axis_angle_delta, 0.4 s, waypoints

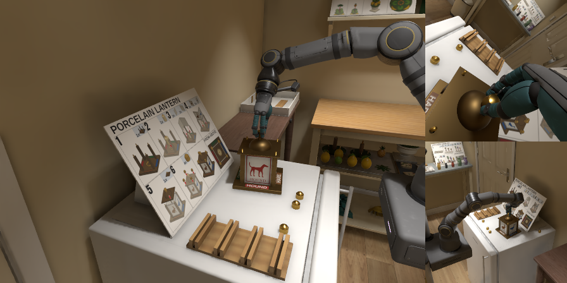R 520 0 166, 1 2 -100, 9 100 2, 15, tips 13 24 106, 19 52 107, 2 53 108. Base. Camera 344 728 459, 39 -83 -40, -91 -41 -3

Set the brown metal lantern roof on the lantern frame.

position: -0.1 0.0 1.1; gripper: 1.9; thumb: 0.0 -0.2 -0.1; index: 0.0 0.5 0.0; middle: 0.0 0.4 -0.1
base: 0.0 0.0 0.0
